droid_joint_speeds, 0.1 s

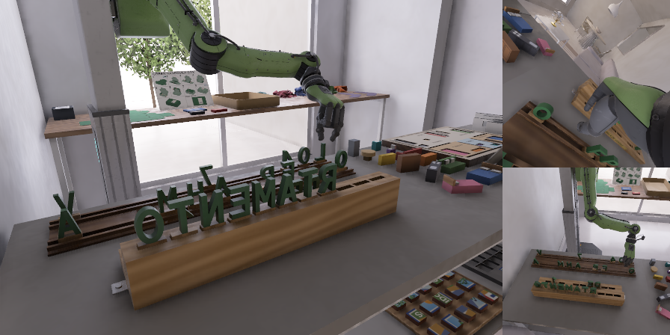R joints 4 46 76 -89 78, 363 -615 123, -22 -14 -97, 2 -99 14, 15, tips 15 26 124, 15 68 125, 6 44 74, -10 40 66. Torso joints 815. Base. Camera -223 -1233 321, 46 83 -32, 87 -50 -3

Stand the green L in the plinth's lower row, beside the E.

[-0.11, -0.19, 0.41, 0.17, 0.53, 0.85, 0.000, 0.000, 0.000, 0.000, 0.000, 0.000, 0.000, 0.000, 0.000, 0.000, 0.000, 0.000, 0.000, 0.000, 0.000, 0.00]
